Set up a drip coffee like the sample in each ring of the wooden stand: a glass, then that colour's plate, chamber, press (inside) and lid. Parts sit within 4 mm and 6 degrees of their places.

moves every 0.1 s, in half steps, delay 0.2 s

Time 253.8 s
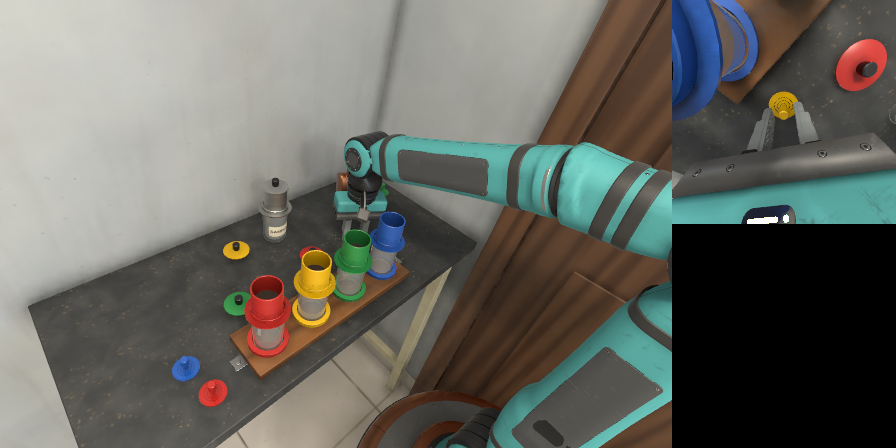C540 R527648421500600500402500481028

R500498498500500500472
hold
hold
hold
R502486498
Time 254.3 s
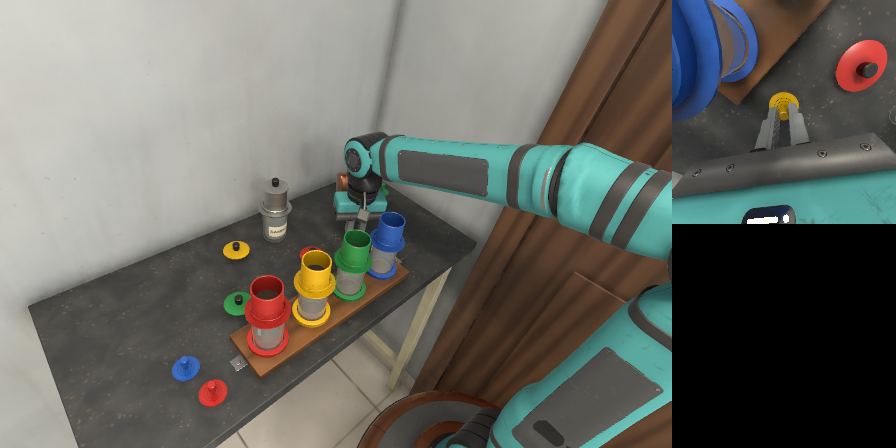C540 R527649421500600500402500481014

R502466498
R501434496
R498404489
R494384480
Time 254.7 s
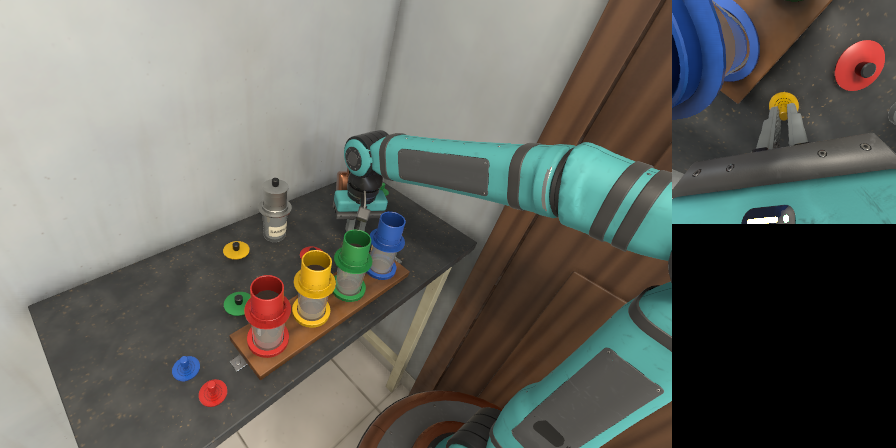C540 R527647421500600500402500481011

R490376469
R484380456
R479386443
R471394427
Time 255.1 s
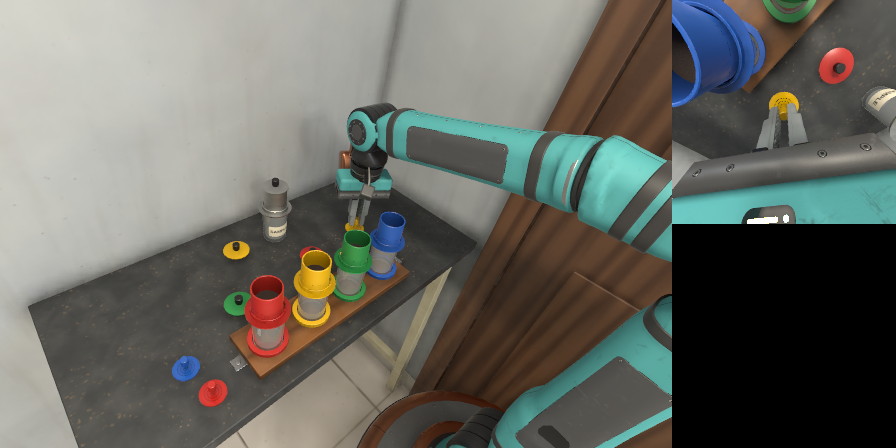C540 R526630419500600500402500481011

R466404414
R462416403
R460428394
R457440388
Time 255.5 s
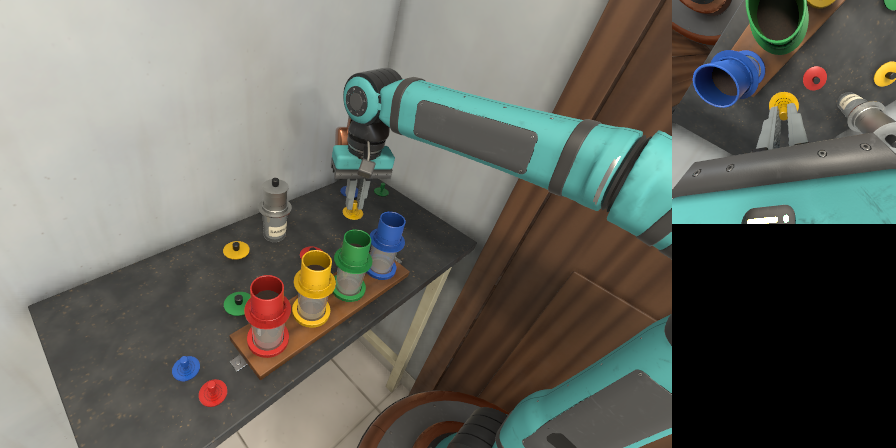C540 R522613408500600500402500481011

R455448385
R454454383
R454460381
R456476390
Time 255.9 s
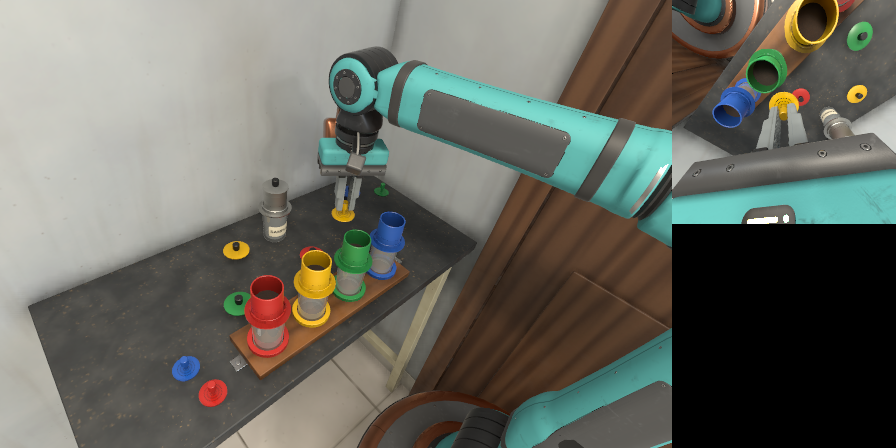C540 R515602391500600501402501481011

R462498403
R472522427
R483540454
R492538476
